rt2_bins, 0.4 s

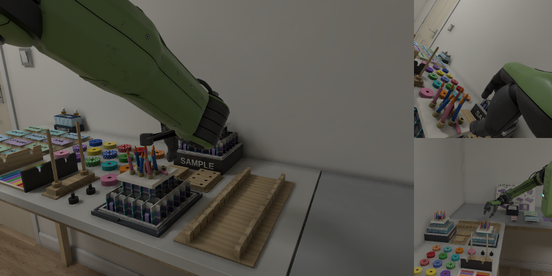R 426 -408 167, 41 40 -82, 61 55 58, 29, tips 15 16 124, 15 77 126, 6 43 75, -10 40 66. Base. Camera -85 -731 367, 87 39 -29, 41 -91 0

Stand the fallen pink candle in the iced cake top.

0 142 133 118 116 165 89 229 128 138 128 128 119 128 128 128 128 128 128 128 128 128 128
